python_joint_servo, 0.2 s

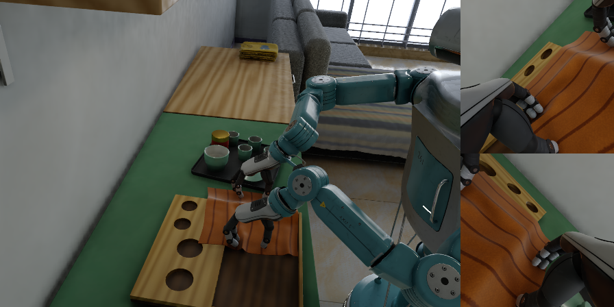R joints 96 12 -88 85 -137 84 -97, 630 -17 15, 0 0 -100, 99 -14 0, 54, tips 15 11 125, 21 77 125, 4 83 125. L joints 72 32 -49 94 40 -80 34, 654 176 27, 1 0 -100, -99 17 -1, 50, tips 15 -11 125, 21 -75 125, 4 -77 125. Torso joints 155. Base. Camera 752 818 659, -5 -85 -52, -100 3 6
right.servo_j([1.675, 0.205, -1.537, 1.475, -2.386, 1.459, -1.694])
right.gripper.move(0.054)
right.move_thumb(0.015, 0.011, 0.125)
right.move_index(0.021, 0.077, 0.125)
right.move_middle(0.004, 0.083, 0.125)
left.servo_j([1.256, 0.560, -0.857, 1.638, 0.690, -1.389, 0.598])
left.gripper.move(0.050)
left.move_thumb(0.015, -0.011, 0.125)
left.move_index(0.021, -0.075, 0.125)
left.move_middle(0.004, -0.077, 0.125)
torso.move(0.155)
base.move(0.000, 0.000, 0.000)

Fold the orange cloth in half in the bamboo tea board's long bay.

right.servo_j([1.670, 0.204, -1.541, 1.470, -2.388, 1.454, -1.694])
right.gripper.move(0.038)
right.move_thumb(0.015, 0.015, 0.125)
right.move_index(0.021, 0.072, 0.125)
right.move_middle(0.004, 0.082, 0.125)
left.servo_j([1.251, 0.559, -0.859, 1.633, 0.685, -1.380, 0.598])
left.gripper.move(0.047)
left.move_thumb(0.016, -0.010, 0.125)
left.move_index(0.021, -0.071, 0.125)
left.move_middle(0.004, -0.072, 0.125)
